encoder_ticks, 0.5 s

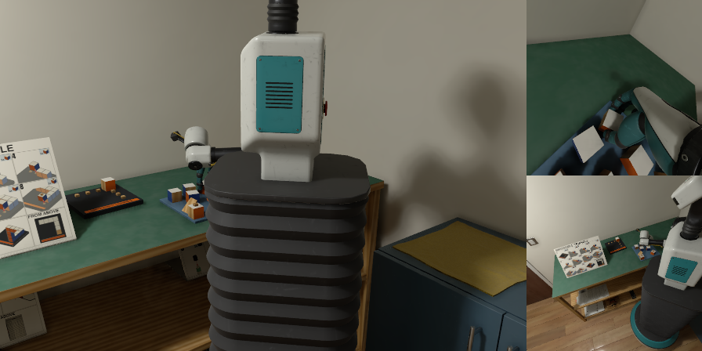R joints -13 36 103 -2 -99 125, 292 -523 37, 19 -9 -98, -43 -90 0, 32, tips 15 21 125, 24 68 126, 6 69 126, -10 40 66, -21 39 59. Torso joints 453. Base. Camera -109 1111 639, 12 -94 -32, -99 -12 1
1895,2459,3221,2023,926,3472,32,15,21,125,24,68,126,6,69,126,-10,40,66,-21,39,59,453,0,0,2048

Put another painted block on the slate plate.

1887,2525,3291,2092,862,3490,16,17,41,120,23,58,123,6,61,123,-10,40,61,-20,39,55,453,0,0,2048
